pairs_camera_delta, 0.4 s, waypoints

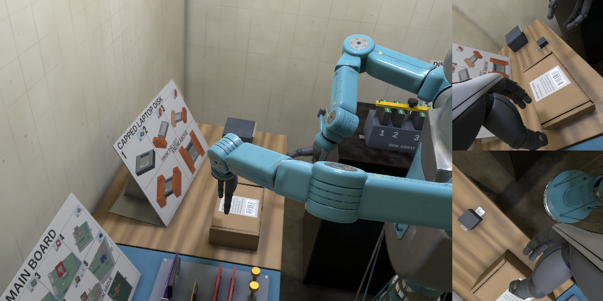R 189 54 1268, -89 30 33, 44 77 47, 50, tips 15 15 125, 21 79 125, 4 79 126. L -1 133 1103, -5 89 45, 8 45 -89, 57, tips 15 -11 125, 21 -83 125, 4 -82 126. Base. Camera 939, 7 -80 -59

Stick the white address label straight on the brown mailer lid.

done
